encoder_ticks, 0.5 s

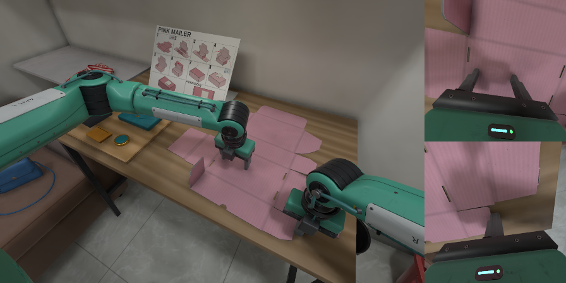R joints 108 48 -125 114 -87 67 -117, 516 -249 12, -1 -1 -100, -1 -100 1, 0. L joints 83 16 -92 89 71 -83 74, 630 -8 17, 22 0 -98, -1 -100 0, 74. Torso joints 516. Base. Camera 229 -169 523, 61 38 -70, 53 -85 0
3276,2593,629,3349,1055,2807,713,0,2990,2231,1006,3060,2855,1109,2889,74,516,0,0,2048

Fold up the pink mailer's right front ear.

3280,2634,669,3354,1111,2782,665,0,2980,2231,1002,3055,2852,1120,2889,74,515,0,0,2048
